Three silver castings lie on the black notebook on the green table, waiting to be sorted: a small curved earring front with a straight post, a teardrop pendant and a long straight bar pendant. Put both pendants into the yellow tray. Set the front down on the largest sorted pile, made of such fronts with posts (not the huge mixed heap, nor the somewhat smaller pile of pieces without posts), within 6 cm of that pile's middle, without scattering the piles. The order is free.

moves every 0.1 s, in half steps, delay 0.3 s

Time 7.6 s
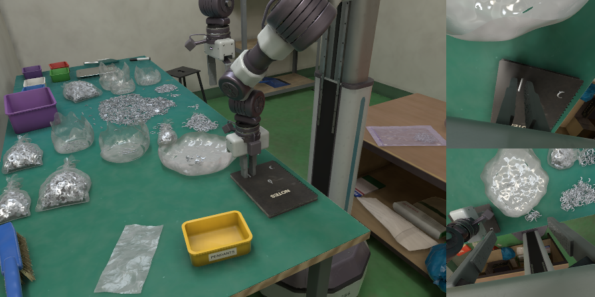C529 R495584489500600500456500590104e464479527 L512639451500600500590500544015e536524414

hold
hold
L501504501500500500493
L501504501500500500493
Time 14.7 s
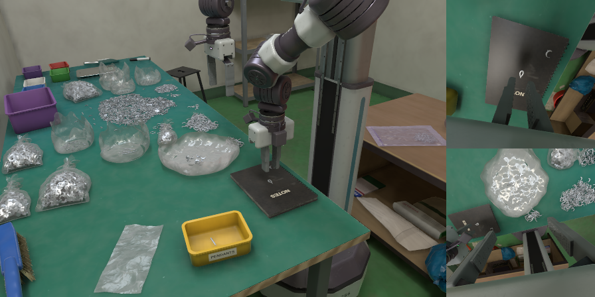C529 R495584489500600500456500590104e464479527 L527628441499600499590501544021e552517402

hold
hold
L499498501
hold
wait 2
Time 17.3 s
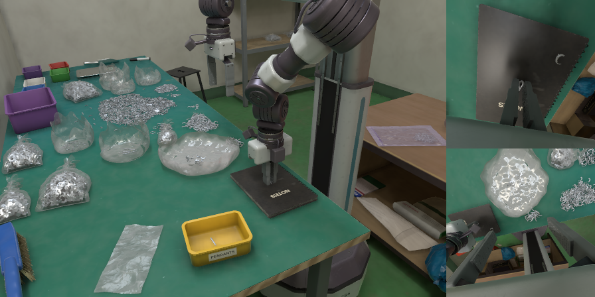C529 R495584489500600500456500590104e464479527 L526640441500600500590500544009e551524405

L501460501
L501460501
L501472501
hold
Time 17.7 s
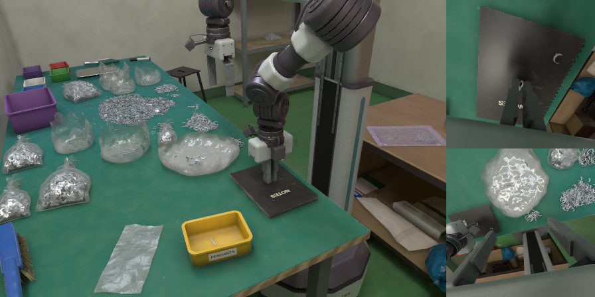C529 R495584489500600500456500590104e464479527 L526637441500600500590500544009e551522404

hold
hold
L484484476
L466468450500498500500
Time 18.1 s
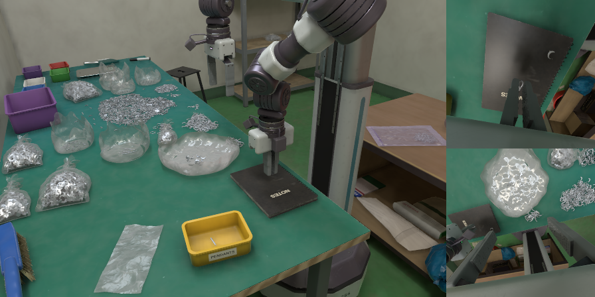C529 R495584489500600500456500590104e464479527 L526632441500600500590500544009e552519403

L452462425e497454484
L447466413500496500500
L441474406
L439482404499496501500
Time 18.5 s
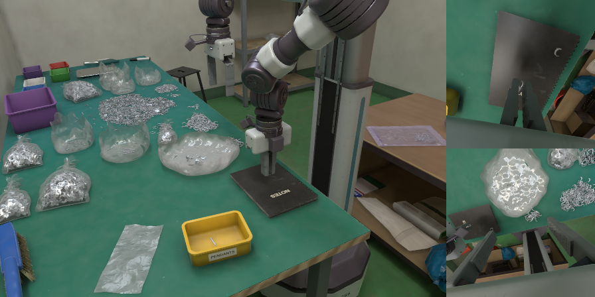C529 R495584489500600500456500590104e464479527 L523629436500600500590500544009e553516401

L439492404
L439498404499498501500
L441502406499498501500
L443512409499496501500
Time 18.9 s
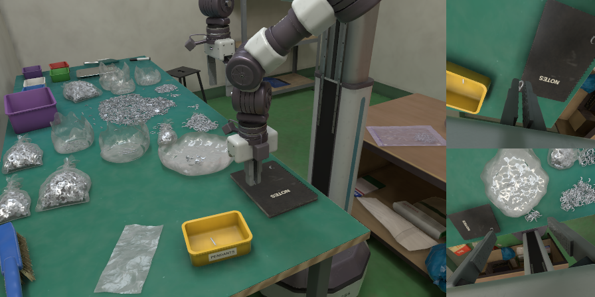C529 R495584489500600500456500590104e464479527 L512624417500600500589500546009e552509399

L456540429
L472568453
L487574479
L496558493
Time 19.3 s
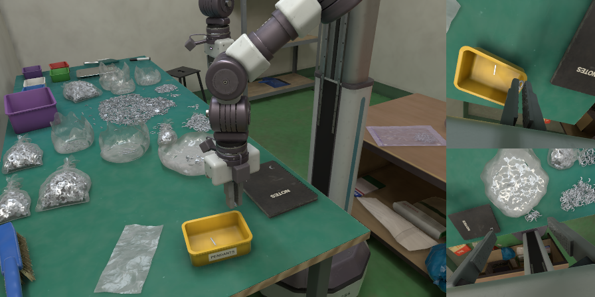C529 R495584489500600500456500590104e464479527 L499625397500600500588500548009e544511403

L501534501
L505516503499500501510
L504504504500500500508
hold
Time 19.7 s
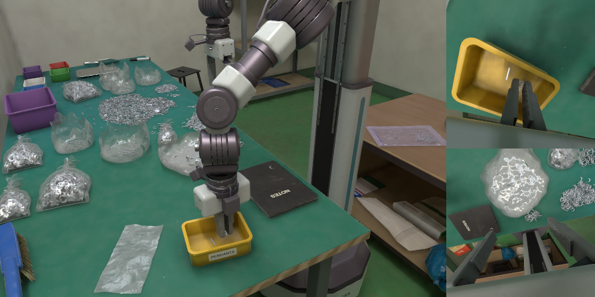C529 R495584489500600500456500590104e464479527 L495639390500600500587500548009e535524415

hold
hold
hold
hold
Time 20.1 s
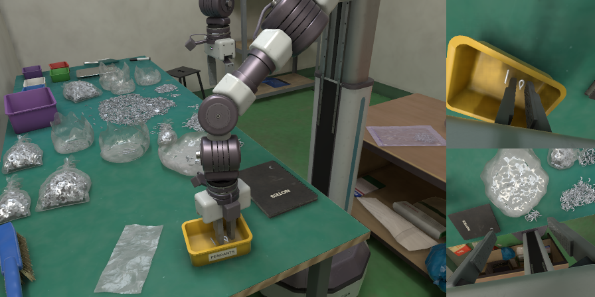C529 R496584489500600500456500590104e464479527 L495641390500600500588500548017e534527418

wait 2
L505494506
hold
L507494505
hold
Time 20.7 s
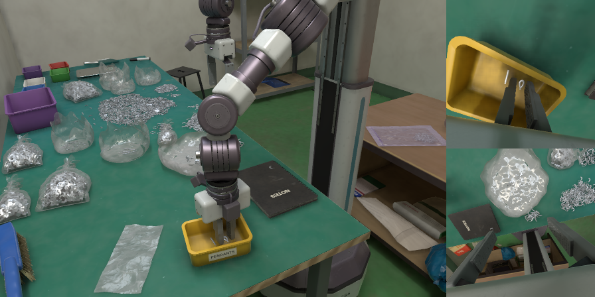C529 R495584489500600500456500590104e464479527 L495641390500600500588500548017e534527418

hold
hold
R501466504500502500500 L501466504
R501430504500504500500 L504436507500498500506e518438454
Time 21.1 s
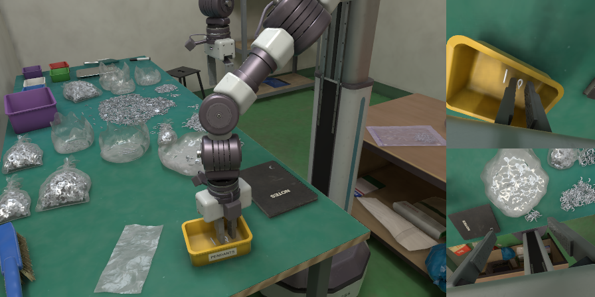C529 R495584489500600500456500590104e464479527 L496641390500600500588500548017e535527417

R501400501499506501500 L514414522
R503388503500508500500 L527420546
R503382503500510500500 L537444569
R503380503500508500500 L543472588500498500500
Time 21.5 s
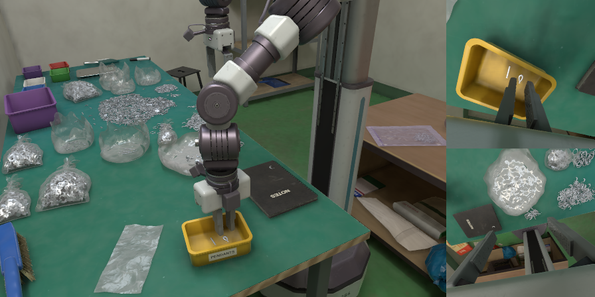C529 R495575489500600500458500591104e464474529 L495633391500600500587500549019e537520412

R501384504500508500500 L548494599
R500384503501508499500 L548498599500498500500e519502491
R500382503501508499500e529418536 L549500598501498499500
R501380501500508500500e544404538 L549500598501498499500
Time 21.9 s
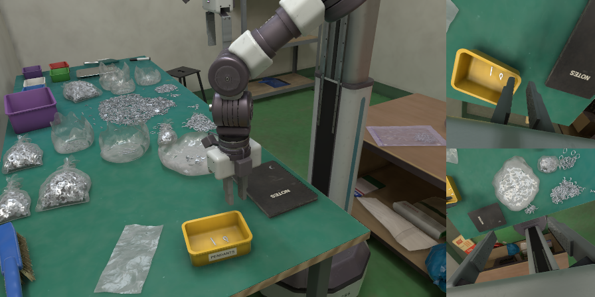C529 R496552489499600500463500593104e466456534 L503624405499600499587501550023e547510401

R503382503500508500500e549410537 L551502599
R503386503500508500500e545428532 L551502599500498500500
R501406504500508500500e535450525 L548506596500496500500
R500430503e534458518 L547510595
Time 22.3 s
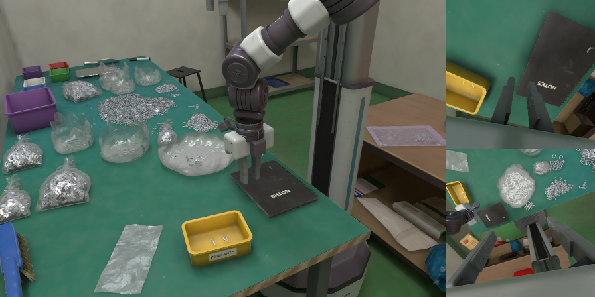C529 R495528489500600500469500595104e472439542 L512624425500600500586500551023e551510400

R499462501e524474509 L544512595
R499488501501502499500 L545514591499498499500
R501500501 L539514577
R501500504500500500500 L528510558500498500500
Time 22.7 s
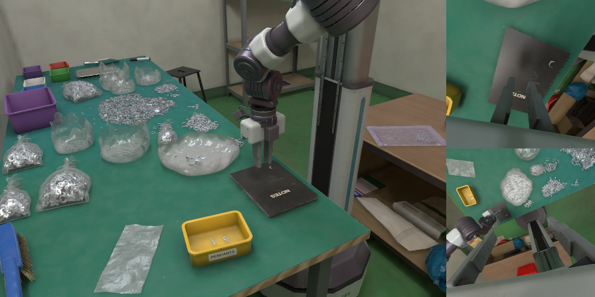C529 R495510489499600500473500596104e480426549 L522625444499600500585501553023e549516403

L515504535
hold
hold
R501500501
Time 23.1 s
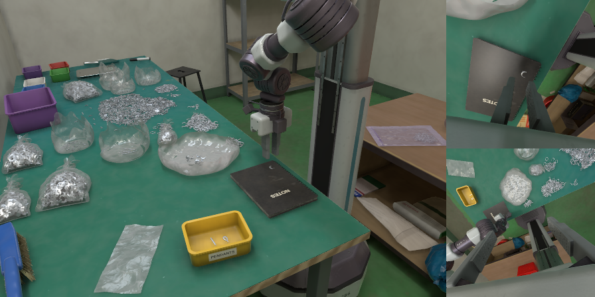C529 R495509489500600500473500596104e482424549 L529628459500600499584501554023e544524409

hold
hold
hold
R502498506 L499502499
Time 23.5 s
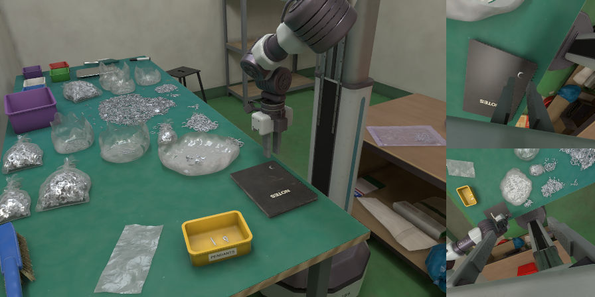C529 R495509489500600500473500596104e482424549 L529628459500600500584501554023e543524410

R504498507
R502498506
L500498503
hold
hold
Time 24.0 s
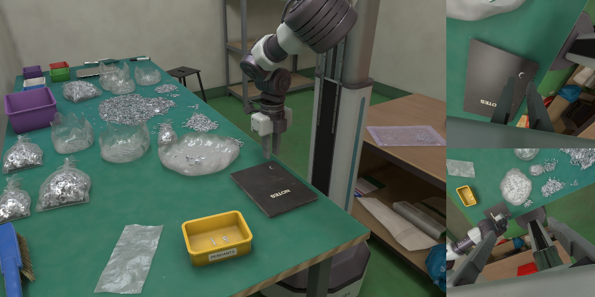C529 R495509489500600500473500596104e482424549 L529629459500600499584501554023e544524409

L503518503
L503536503
L503546503501500499500
L503540503
L503528503
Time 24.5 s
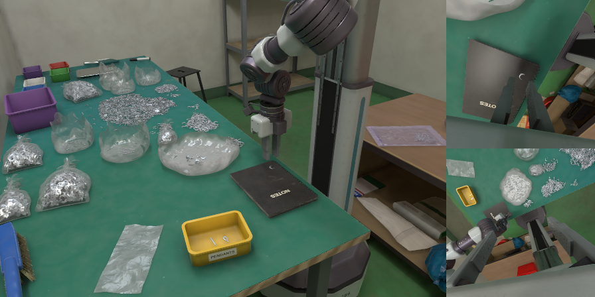C529 R495509490500600500473500596104e482424549 L529631459500600500584500554023e544525410

L501516501
L500510503
L500506503
hold
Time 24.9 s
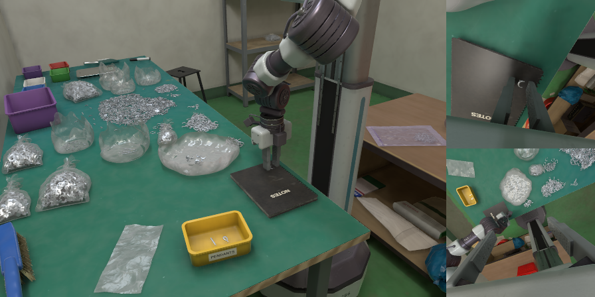C529 R495509489500600500473500596104e482424549 L529639459500600500584499554023e546530412

L503504503500500500477
Le493498504
hold
hold
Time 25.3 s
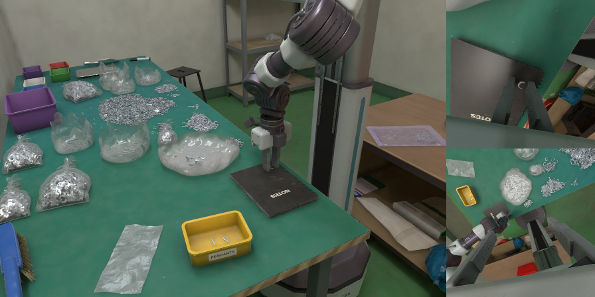C529 R496509490500600500473500596104e482424549 L529639459500600500584500554023e546531412

L500500503
hold
L503492503
L503480503
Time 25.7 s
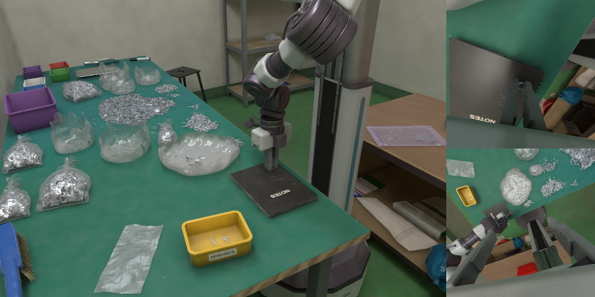C529 R495509490500600500473500596104e482424549 L529640459500600500584500554010e545530412

L500466503
L500458503
L501466501
L501480501
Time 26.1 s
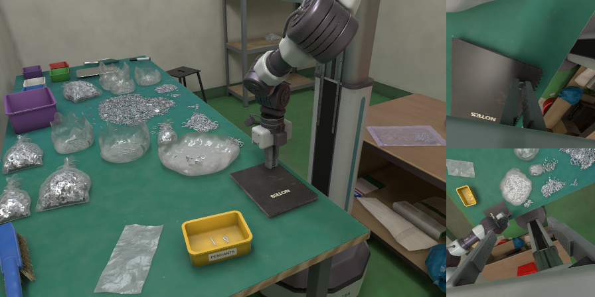C529 R495509490500600500473500596104e482424549 L529637459500600500584500554009e545530412

L501494501
hold
hold
L486478523504502502500
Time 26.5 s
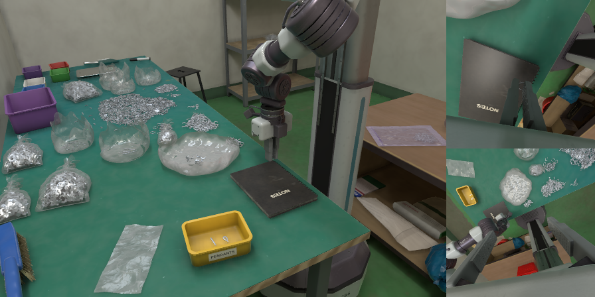C529 R496509490500600500473500596104e482424549 L529632459500600500584500554009e545526410

L472456546505502503500
L456446571507504505500
L449450585510504505500e435484539
L440460596511504506500e433490548
L440474598511504506500e439498554
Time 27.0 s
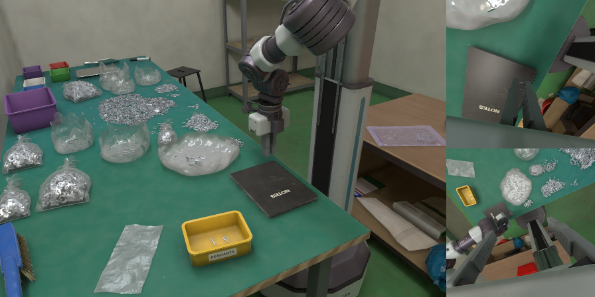C529 R496509489500600500473500596104e482424549 L526628463499600503585500553009e542525411

L439488600511504506500
L439496597511502506500
L439498600511502506500
L439498600511504506500
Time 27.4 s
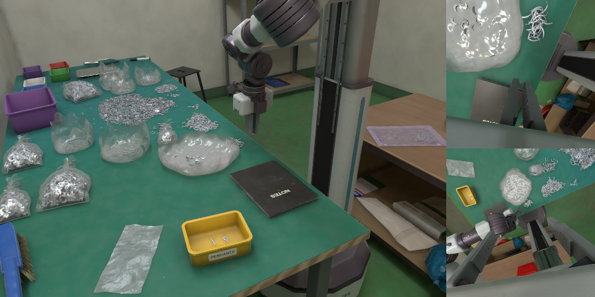C529 R495509490500600500473500596104e482424549 L515620481495599510586499551009e529523420

L439498600511504506500e460508567
L439498600511504506500
L437496598511504506500
L439496597511504506500
